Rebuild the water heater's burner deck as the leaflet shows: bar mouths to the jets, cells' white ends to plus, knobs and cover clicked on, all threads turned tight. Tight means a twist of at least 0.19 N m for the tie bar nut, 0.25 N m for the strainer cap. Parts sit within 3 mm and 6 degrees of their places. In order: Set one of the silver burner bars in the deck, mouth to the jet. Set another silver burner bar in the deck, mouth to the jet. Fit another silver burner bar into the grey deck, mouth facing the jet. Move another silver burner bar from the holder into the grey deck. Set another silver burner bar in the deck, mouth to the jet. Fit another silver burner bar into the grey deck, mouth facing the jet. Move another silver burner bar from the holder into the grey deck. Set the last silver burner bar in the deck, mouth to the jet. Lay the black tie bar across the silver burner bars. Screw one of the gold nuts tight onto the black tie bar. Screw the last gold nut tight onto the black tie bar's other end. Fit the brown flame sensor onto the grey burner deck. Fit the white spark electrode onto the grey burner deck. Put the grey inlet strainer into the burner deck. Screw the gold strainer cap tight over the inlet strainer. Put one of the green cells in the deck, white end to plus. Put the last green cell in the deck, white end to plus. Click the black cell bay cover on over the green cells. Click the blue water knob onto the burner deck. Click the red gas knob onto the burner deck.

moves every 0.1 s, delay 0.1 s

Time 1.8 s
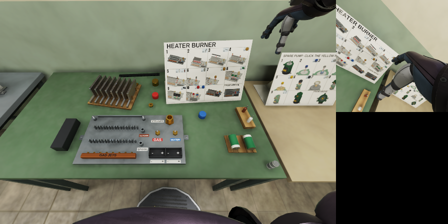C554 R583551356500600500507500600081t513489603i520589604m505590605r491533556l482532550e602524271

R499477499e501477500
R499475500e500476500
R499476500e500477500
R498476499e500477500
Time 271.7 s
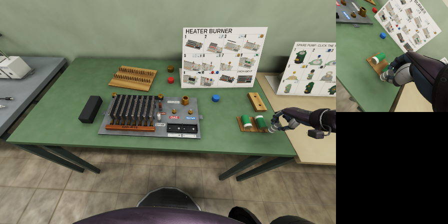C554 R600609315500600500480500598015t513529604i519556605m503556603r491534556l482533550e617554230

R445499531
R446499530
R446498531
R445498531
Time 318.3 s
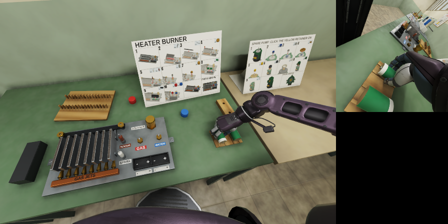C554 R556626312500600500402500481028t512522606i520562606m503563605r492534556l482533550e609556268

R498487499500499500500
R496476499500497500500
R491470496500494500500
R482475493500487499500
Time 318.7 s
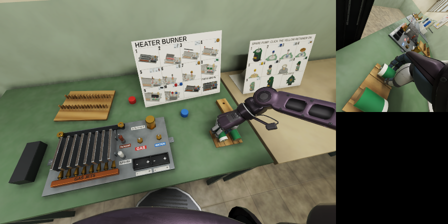C554 R555619311500600500402500478028t511522606i520562606m503563605r492534556l482533550e610553267

R471486489500480498500
R460494486500473497500e482495532
R454497483499469497500e474495539
R451497481499467497500e469495543
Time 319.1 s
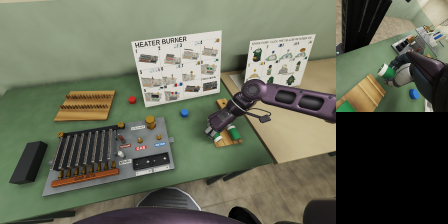C554 R542616306503600500414503449028t511522606i520562606m503563605r492534556l482533550e603551278

R451498481499466497500
R451497481499466497500
R450497481498466497500
R450497481498466497500
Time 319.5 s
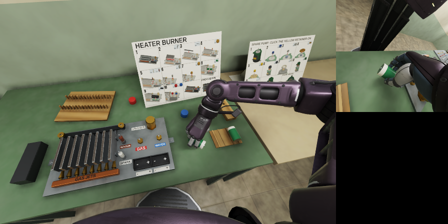C554 R523615299507600501446505416028t511522606i520562606m503563605r492534556l482533550e587552295

R451497481498467497500
R451497481497467497500
R453497481497468497500
R457498483497470497500
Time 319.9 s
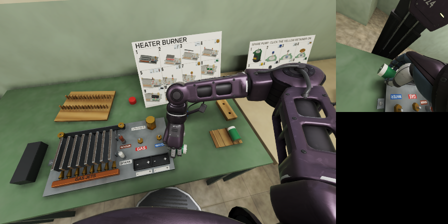C554 R505614293511599502487503401028t511522606i520562606m503563605r492534556l482533550e563553307

R462498484498474498500
R470501488499479498500e433453504
R478505491499486499500e446459499
R488507496500493499500e469481498
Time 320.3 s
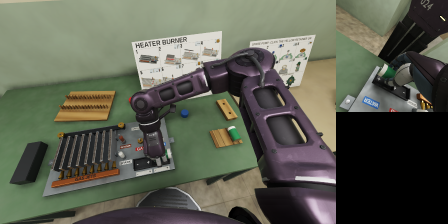C554 R494614288514599503517501401028t511522606i520562606m503563605r492534556l482533550e539541310

R495508498e495510501
hold
R501503500
hold
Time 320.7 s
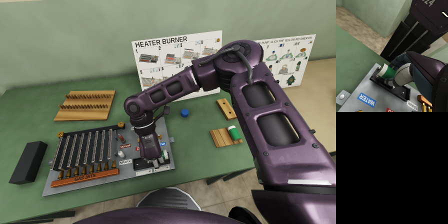C554 R492617288513599503519500402028t511522606i520562606m503563605r492534556l482533550e537544310

hold
hold
R500500500501501499500
R500500501502504497500
R499502501502506496500
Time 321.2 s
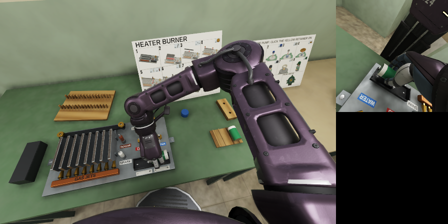C554 R493617288514599503518501402028t511522606i520562606m503563605r492534556l482533550e537544310

R499504500e500506501
R499505499500501501500e504510501
R499503499499500506500e511509501
R500503499498500508500
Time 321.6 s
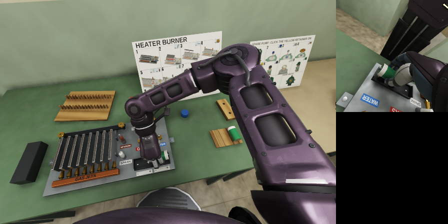C554 R493619288516599504514501401028t511522606i520562606m503563605r492534556l482533550e539547311

R501503499498500508500
R501506499498500507500
R500506500499500506500
R500506500
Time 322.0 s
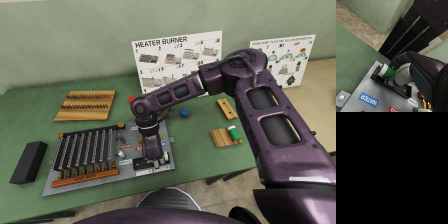C554 R493620288506600501513500401028t511522606i520562606m503563605r492534556l482533550e543549311

R499505499
R499506499
R499506499
R499506499
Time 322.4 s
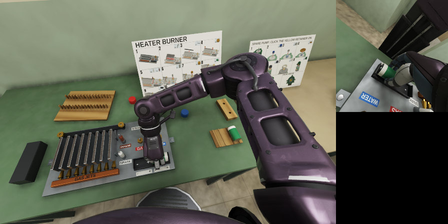C554 R493623288504600501513500401028t511522606i520562606m503563605r492534556l482533550e544551311

R499505499
hold
hold
R499499499
